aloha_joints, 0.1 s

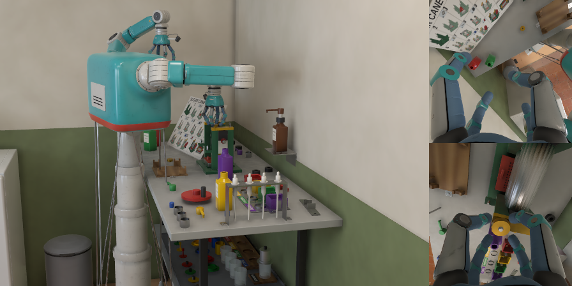R joints 80 40 -75 114 86 -87 135, 370 -95 224, 1 0 -100, 69 -72 0, 40, tips 0 -27 123, 26 0 123, 0 27 123, -27 0 123. L joints 80 89 -37 119 -57 115 -31, 310 348 479, -1 0 -100, -1 -100 0, 38, tips 0 25 123, 63 0 123, 0 -27 123, -63 0 123. Torso joints 590. Base. Camera -792 -2230 646, 47 86 -21, 88 -48 0
[1.404, 1.550, -0.653, 2.068, -0.998, 2.004, -0.548, 0.30, 0.000, 0.025, 0.123, 0.063, 0.000, 0.123, 0.000, -0.027, 0.123, -0.063, 0.000, 0.123, 1.394, 0.703, -1.300, 1.991, 1.496, -1.516, 2.363, 0.32, 0.000, -0.027, 0.123, 0.026, 0.000, 0.123, 0.000, 0.027, 0.123, -0.027, 0.000, 0.123, 0.590, 0.000, 0.000, 0.000]

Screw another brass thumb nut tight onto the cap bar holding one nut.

[1.404, 1.550, -0.653, 2.068, -0.998, 2.004, -0.549, 0.30, 0.000, 0.025, 0.123, 0.063, 0.000, 0.123, 0.000, -0.027, 0.123, -0.063, 0.000, 0.123, 1.417, 0.711, -1.279, 1.992, 1.528, -1.535, 2.361, 0.32, 0.000, -0.027, 0.123, 0.026, 0.000, 0.122, 0.000, 0.027, 0.123, -0.027, 0.000, 0.123, 0.590, 0.000, 0.000, 0.001]
